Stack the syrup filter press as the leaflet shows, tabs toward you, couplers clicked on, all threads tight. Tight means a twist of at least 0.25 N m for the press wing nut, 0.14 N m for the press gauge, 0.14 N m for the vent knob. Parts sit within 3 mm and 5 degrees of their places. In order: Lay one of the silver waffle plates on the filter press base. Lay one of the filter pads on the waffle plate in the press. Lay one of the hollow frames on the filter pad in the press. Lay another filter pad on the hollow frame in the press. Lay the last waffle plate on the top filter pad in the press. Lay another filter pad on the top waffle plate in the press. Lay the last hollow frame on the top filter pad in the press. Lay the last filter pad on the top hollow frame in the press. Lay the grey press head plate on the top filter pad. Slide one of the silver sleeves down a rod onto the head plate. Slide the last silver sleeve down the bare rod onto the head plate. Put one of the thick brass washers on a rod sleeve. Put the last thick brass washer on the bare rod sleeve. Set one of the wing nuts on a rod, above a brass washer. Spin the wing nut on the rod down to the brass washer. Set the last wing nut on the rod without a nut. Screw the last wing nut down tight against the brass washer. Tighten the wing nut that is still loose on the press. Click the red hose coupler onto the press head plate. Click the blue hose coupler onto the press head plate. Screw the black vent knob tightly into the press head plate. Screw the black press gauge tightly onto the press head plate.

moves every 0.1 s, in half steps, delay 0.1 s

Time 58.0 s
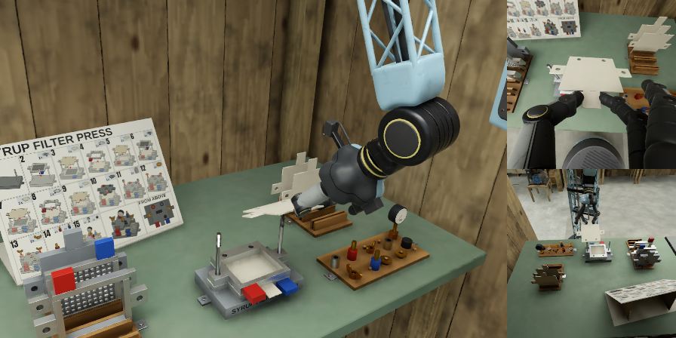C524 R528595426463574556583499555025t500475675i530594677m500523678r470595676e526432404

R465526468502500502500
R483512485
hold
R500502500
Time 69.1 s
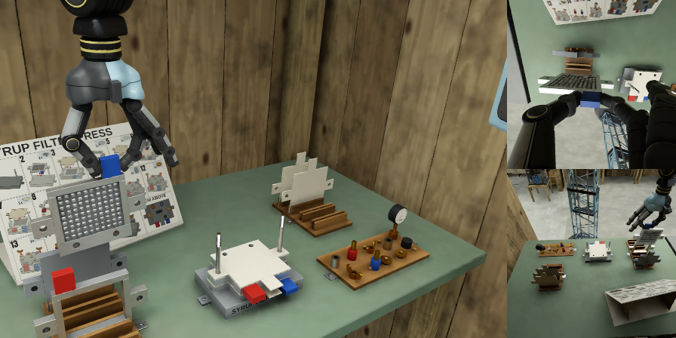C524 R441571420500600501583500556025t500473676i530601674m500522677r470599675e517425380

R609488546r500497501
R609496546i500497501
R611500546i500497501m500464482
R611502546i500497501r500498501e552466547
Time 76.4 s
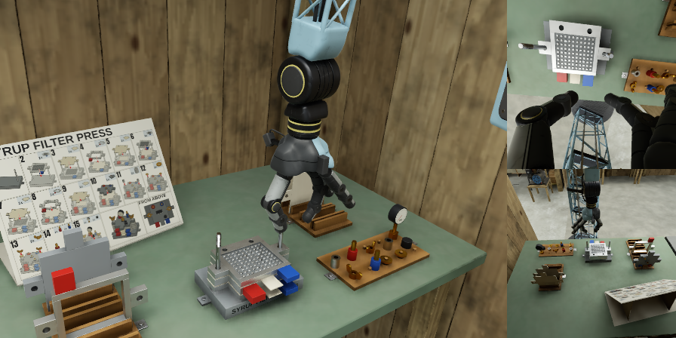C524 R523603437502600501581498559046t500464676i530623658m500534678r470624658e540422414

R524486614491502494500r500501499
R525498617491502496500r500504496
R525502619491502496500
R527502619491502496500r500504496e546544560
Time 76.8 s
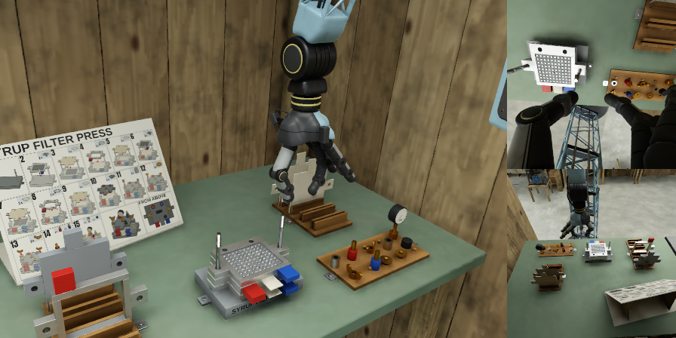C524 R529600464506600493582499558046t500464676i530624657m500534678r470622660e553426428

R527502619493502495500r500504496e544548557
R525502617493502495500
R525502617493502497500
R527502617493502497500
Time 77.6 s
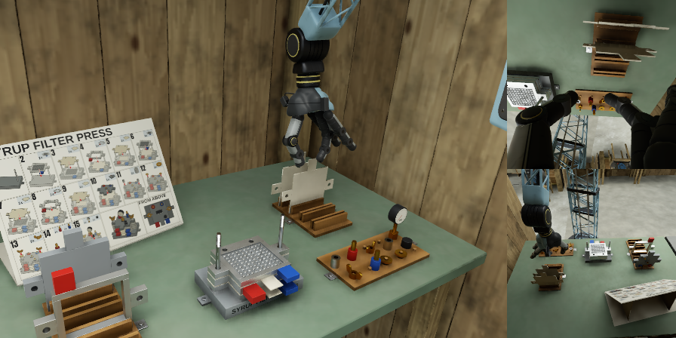C524 R539601511512598482583500556046t500464676i530624657m500533678r470622660e566449446

R519502590495502497500
R514502573495500497500
R512504553498500498500
R506502531
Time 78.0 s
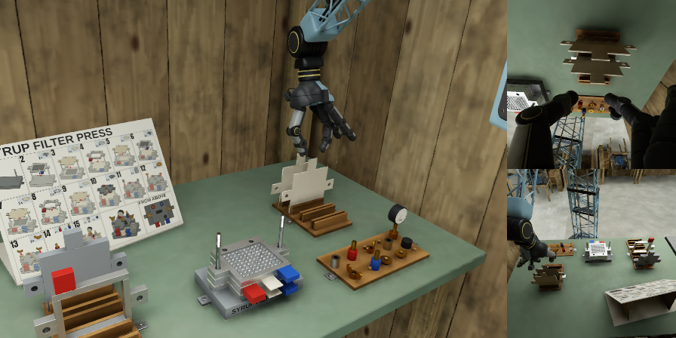C524 R543601528514597478583501556046t500464676i530624657m500534678r470622660e570470452

R503500514
R500500502
hold
hold
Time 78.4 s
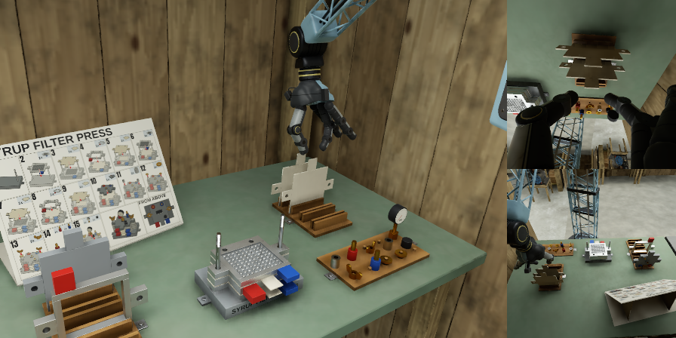C524 R544601531514597478583500556046t500464676i530624657m500534678r470622660e572476453

R502512500t500501500m500499500r500503497
R502528498t500502500m500498500
R504542497m500496499
R502548500t500506499i500496503m500490498r500501499
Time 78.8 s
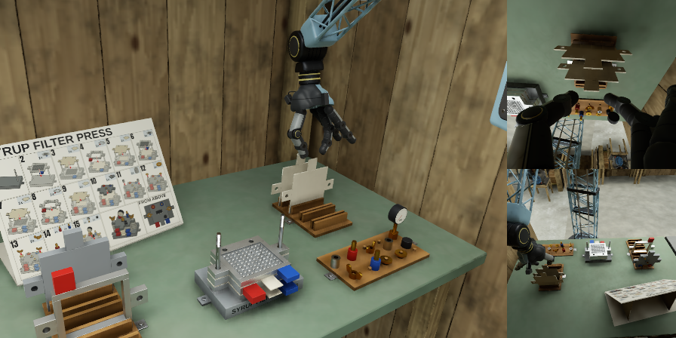C524 R544605531514597478583500556044t500465676i530624657m500532678r470621660e572478453

R502544498t500503500i500501500m500498500r500504497
R500534500t500504499i500500501m500495499r500503497
R500518500t500513497i500496503m500483495r500500499
R502508500t500502501i500501499m500498501r500502498
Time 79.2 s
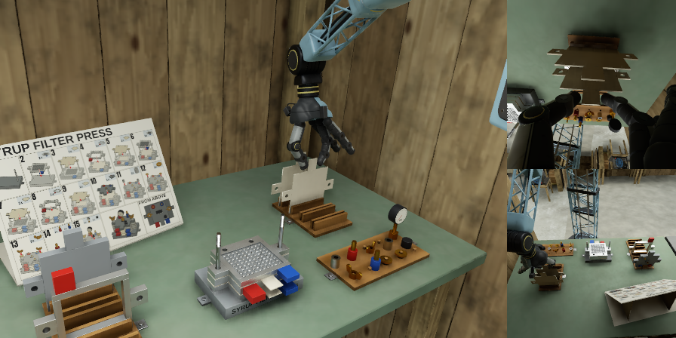C524 R544613530514597478583500556033t500469675i530624657m500526677r470623659e572486453

Rt500500501m500501501
Rt500510497i500503497m500485495r500498502
R500502500500500498500t500521492i500498501m500469486r500493506
Rt500526489i500494504m500463481r500492506
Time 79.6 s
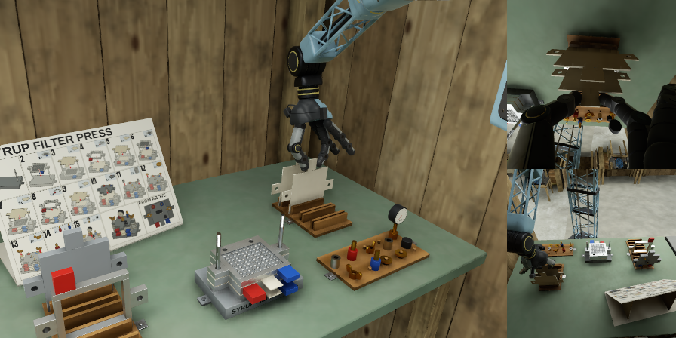C524 R544614530514597478583500556027t500472675i530619662m500522677r470622659e572487453

Ri500494504m500465482r500492506
R500496500t500526490i500497502m500463482r500492506
R502482500i500499500r500492505
R500462500i500501499r500492505
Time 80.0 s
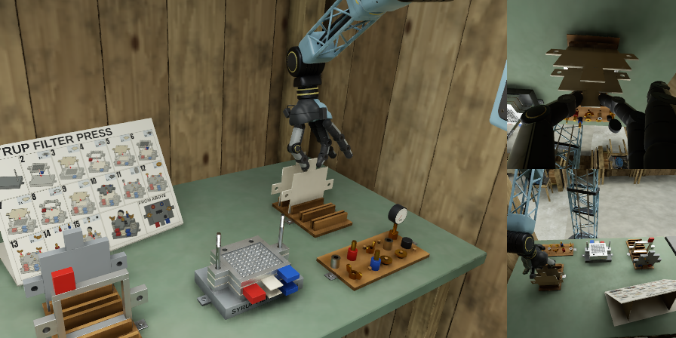C524 R544613530515596478583500556025t500473675i530607671m500522676r470612667e571488453

R500436500t500525490r500492505
R500412500r500492505
R500392500i500505497r500492505
R501384496500500500500e509398492
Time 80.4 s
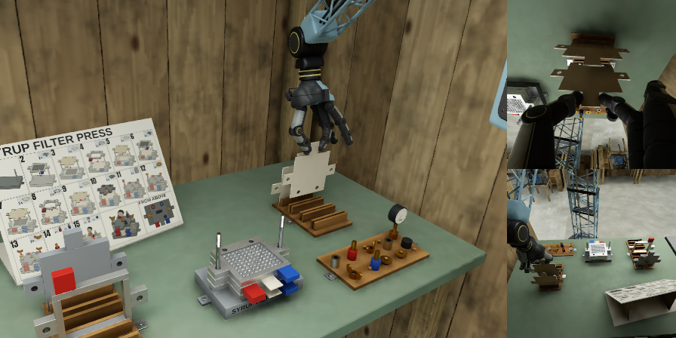C524 R544598531515597479583500556025t500474675i530603673m500522677r470602673e571475453

R499392486502500502500
R499408476505500505500
R497434462507500507500
R496464448512500508500
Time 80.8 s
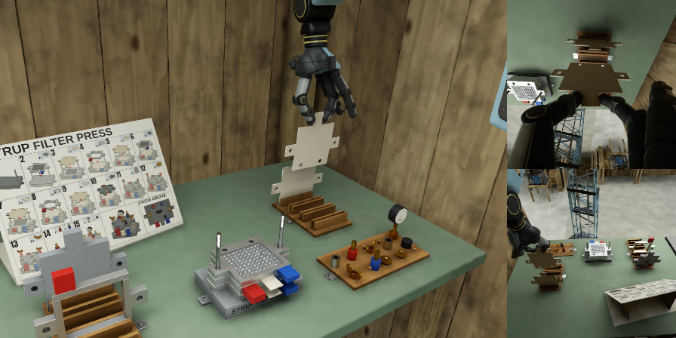C524 R544577527512598482583500556025t500474675i530608670m500522677r470598675e573450450

R494486440516500509500
R495494434516502511500
R494502426519500515500
R495508420521500514500
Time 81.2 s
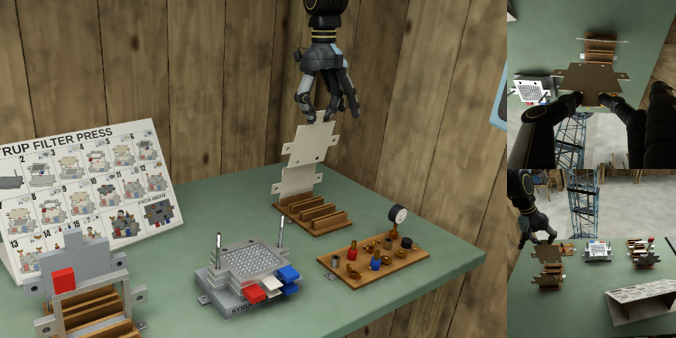C524 R543575514504600494584500555025t500474675i530608670m500522677r470598675e574429442

R495512413523500516500
R494516405526500517500
R492518398528500519500
R492518398528500519500
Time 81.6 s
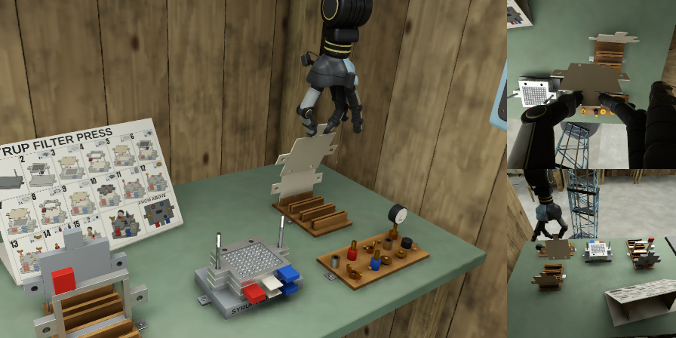C524 R541578496492599512583500555025t500474675i530608670m500522677r470598675e575413432

R490520398526500517500
R491520402526502517500
R492520404526502517500e473500485
R492520404526500519500e464514491
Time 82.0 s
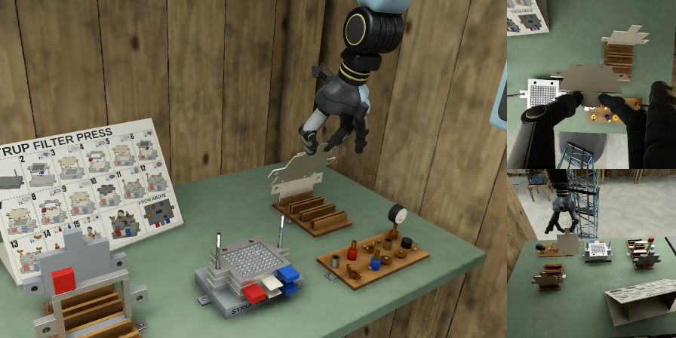C524 R539582472478592534584499555025t500474675i530608670m500522677r470598675e571406425

R492520406526500517500e455528497
R492520408526500517500e450544504
R490520408528500517500
R491522410528500517500
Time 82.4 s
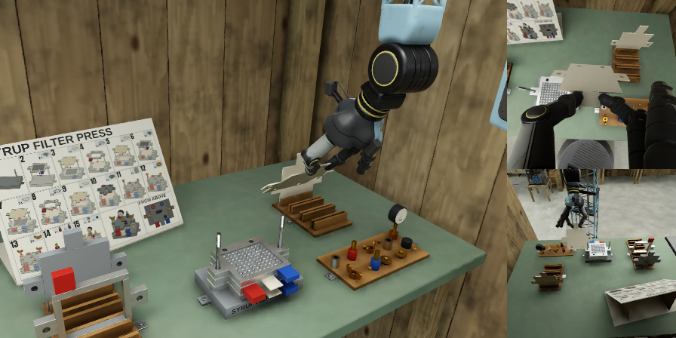C524 R537586452467580550584500555025t500474675i530608670m500522677r470598675e560414425

R489522410526500517500
R483528410524500518500
R470536410523500516500e400626491
R454544411521500512500
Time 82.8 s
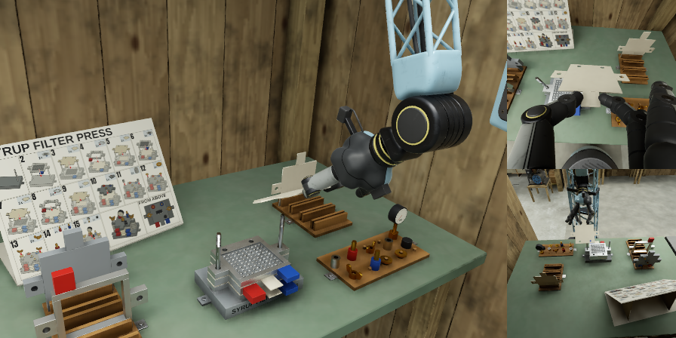C524 R534590436460568561584500555025t500474675i530608670m500522677r470598675e549429426

R442550420514500510500
R440550434509500506500
R453538456
R468526472503500504500
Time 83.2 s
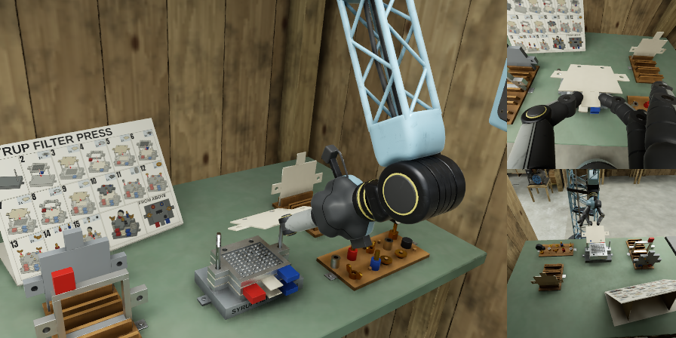C524 R523599420456560567583499555025t500474675i530608670m500522677r470598676e531452420

R485512487
hold
R500500502500500500500
hold
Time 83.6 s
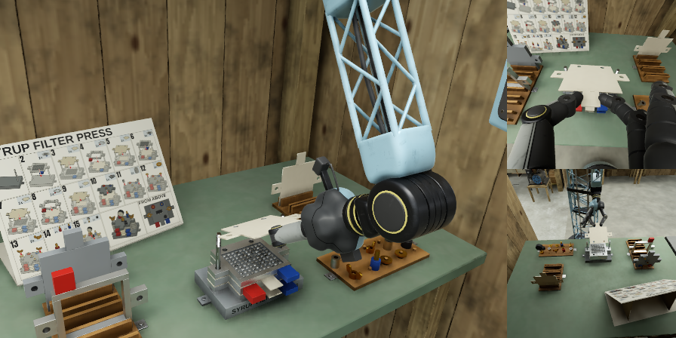C524 R520601418456558568584500555025t500474675i530608670m500522677r470598676e527457418

hold
R494502509502500502500e492502491
R488506521507500503500e493512495
R481510528509502504500e494518499
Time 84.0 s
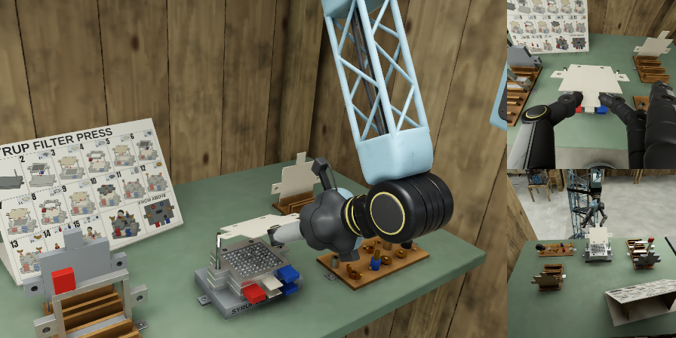C524 R519602419455557569584499555025t500474675i530608670m500522677r470598676e527457417

R478514535509502504500
R479518530509502504500
R484520523507500505500
R492520512
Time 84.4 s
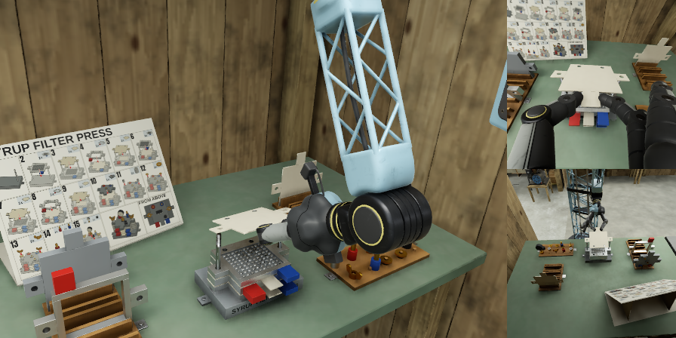C524 R514606426454551573584499554025t500474675i530608670m500522677r470598676e525464417

R499518504
R502512498
R505506495
R505502493
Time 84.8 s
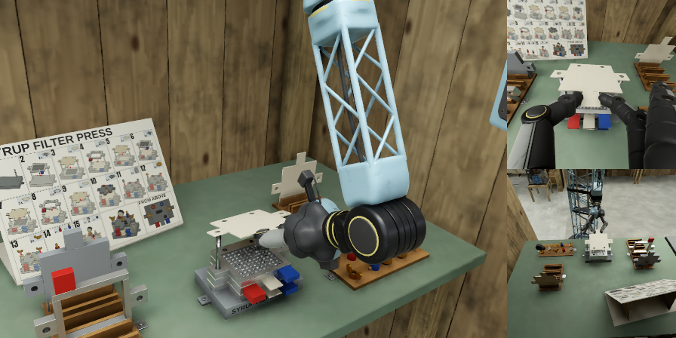C524 R514608426454550573584499554025t500474675i530608670m500522677r470598676e525467418

R505500493
R503502495
R502506498
R502508500
